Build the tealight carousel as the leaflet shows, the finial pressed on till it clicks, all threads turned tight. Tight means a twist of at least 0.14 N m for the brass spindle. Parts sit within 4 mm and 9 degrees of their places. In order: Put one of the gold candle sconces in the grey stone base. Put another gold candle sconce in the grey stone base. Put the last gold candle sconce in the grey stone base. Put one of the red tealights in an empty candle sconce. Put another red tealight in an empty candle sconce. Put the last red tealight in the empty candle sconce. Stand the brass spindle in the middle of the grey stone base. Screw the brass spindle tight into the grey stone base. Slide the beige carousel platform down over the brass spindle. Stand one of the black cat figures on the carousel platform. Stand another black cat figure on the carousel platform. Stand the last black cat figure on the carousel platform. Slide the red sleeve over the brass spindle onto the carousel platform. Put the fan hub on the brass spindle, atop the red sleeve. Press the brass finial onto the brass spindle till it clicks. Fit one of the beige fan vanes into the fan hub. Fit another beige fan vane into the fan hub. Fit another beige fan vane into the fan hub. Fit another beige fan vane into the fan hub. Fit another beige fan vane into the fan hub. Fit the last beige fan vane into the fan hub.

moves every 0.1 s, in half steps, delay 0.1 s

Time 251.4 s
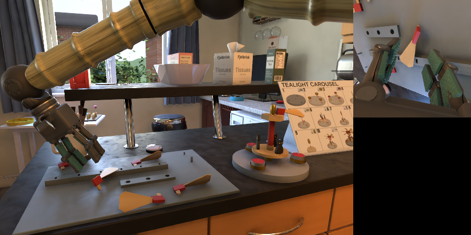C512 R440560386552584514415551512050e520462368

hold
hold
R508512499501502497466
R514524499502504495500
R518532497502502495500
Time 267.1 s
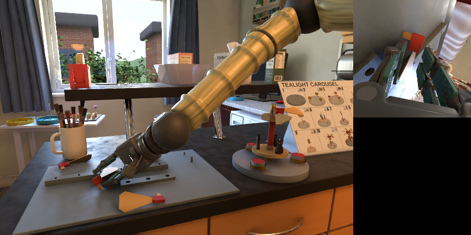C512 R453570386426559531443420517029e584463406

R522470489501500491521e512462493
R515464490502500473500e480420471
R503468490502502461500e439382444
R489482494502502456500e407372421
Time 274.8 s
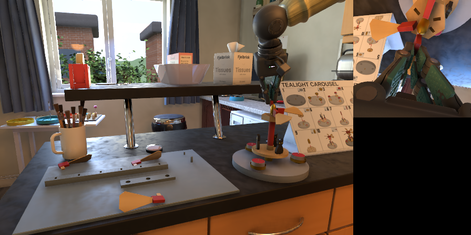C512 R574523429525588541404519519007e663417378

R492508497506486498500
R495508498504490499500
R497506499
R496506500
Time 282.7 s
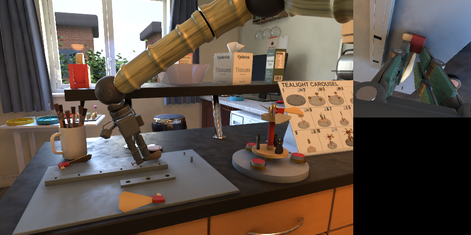C512 R470571420535593515459501591019e552456391

R499464496500496504500
R490460480499484520500
R481466462500472534500
R476478449504464543500
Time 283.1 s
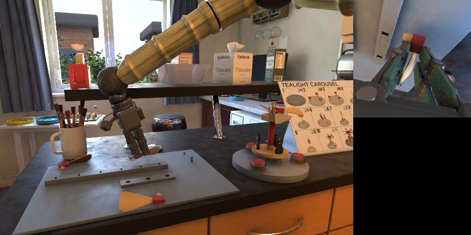C512 R468565418524595517452497588019e556451392

R472492444508458548500
R470498441511456549500
R470498441515456548500
R474498446517460543500e538476504
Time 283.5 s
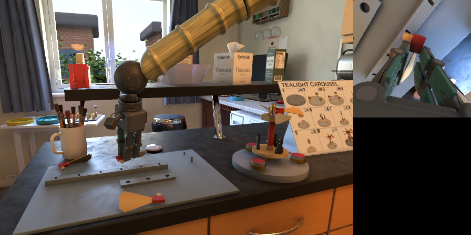C512 R462563406484595526433470568019e571443396

R479498452517466538500e523480499
R481498456518470534500e525502509
R481502458519472531500e538546532
R482502460519474531500e554588550
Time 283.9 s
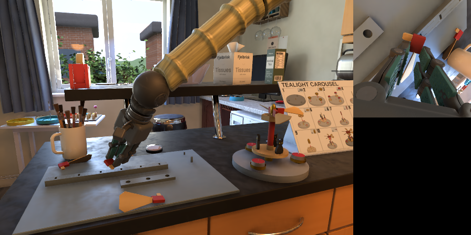C512 R457563396452583530431444545019e577440397

R482506464521476531500e555604552
R482512466523478532500
R482520466522482530500
R489530478514490520500
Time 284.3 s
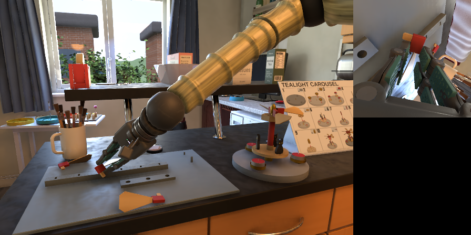C512 R453565388431565532439424523019e587459406

R495532493506496509500
R500524500
R502514499500500500510
R501504497500500500506
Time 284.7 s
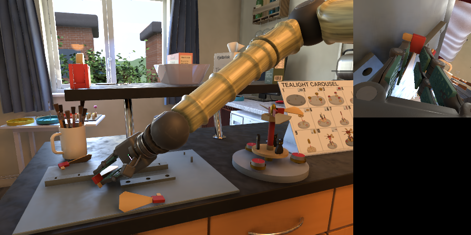C512 R453570386426559532443420518019e588470409

hold
hold
R502496499
R511484496
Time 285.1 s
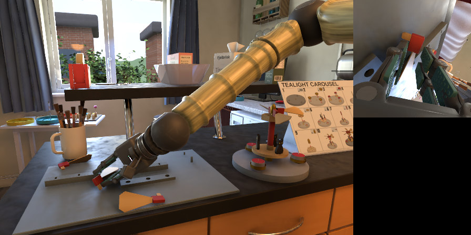C512 R453570386426559532443420518025e588471409

R520472490500500496525e516470498
R517466489498500479500e495444487
R507468491498500462500e462406470
R491478493498500456500
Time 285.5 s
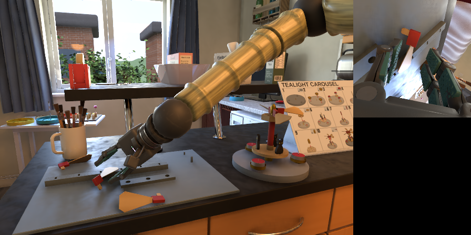C512 R456565385432567531435426518049e590465408

R482490498497500454500
R479494502495500455500e409412437
R479494506495500455500e419446446
R479496506494498453500e422470453
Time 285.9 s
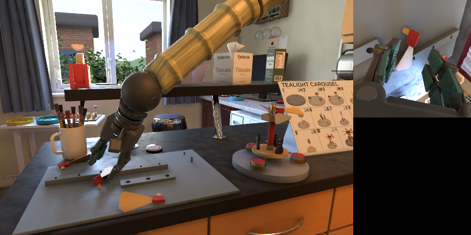C512 R453563385458586529415451519050e573443396

R476494505496498450500e419492459
R471494503494498442500e410516462
R469496503492498435500
R469496503489498433500
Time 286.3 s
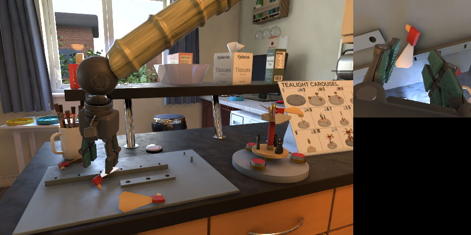C512 R449561386488596525403483519050e556441388

R469496503489496433500
R470494501489496438500
R474494499490498448500
R483496500494498462500
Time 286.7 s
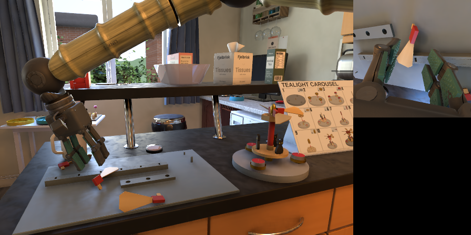C512 R442560387538591515408536515050e531454376

R492498501497498475500
R497498499499500487500
hold
hold
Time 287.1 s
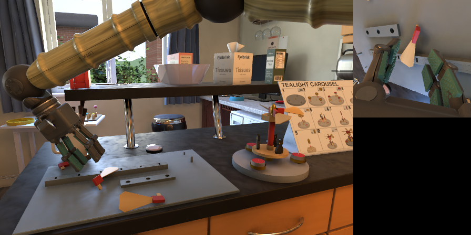C512 R440559387552584513415551513050e521463369

hold
R506512500501500497466
R514526499502500493500
R518534497
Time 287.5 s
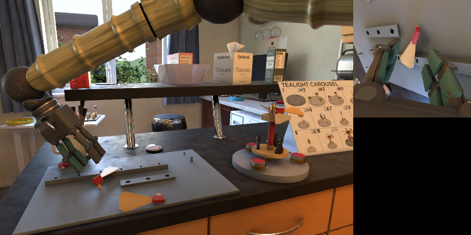C512 R441561387554583514416552513042e520464369

R520534496501500497500
R518528497
R514518497
R506508498
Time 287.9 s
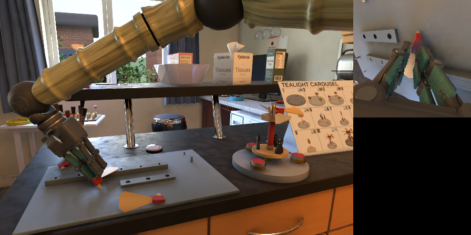C512 R444567386555582514417554514016e521467370

hold
hold
R500500500500500500484
hold
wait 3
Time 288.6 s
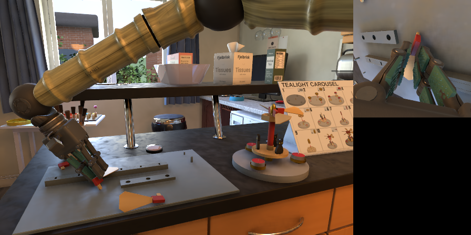C512 R445569386555582514417554514016e521467371

hold
hold
hold
hold
